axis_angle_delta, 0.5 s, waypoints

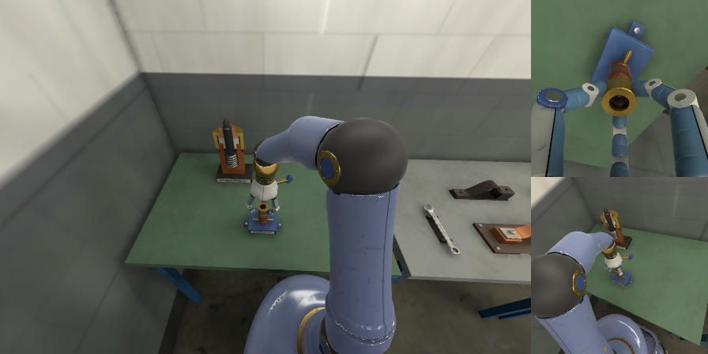R 433 181 120, -3 4 -100, -100 7 3, 34, tips 0 -25 146, 21 12 146, -22 13 146. Base. Camera 20 155 724, 68 3 -73, 4 -100 0

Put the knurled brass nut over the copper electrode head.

position: 0.0 0.0 -0.3; rotation: 0.93 0.38 0.03 0.9; gripper: 1.9; thumb: 0.0 1.4 -0.6; index: -2.0 -1.1 -1.0; middle: 2.0 -1.1 -1.0
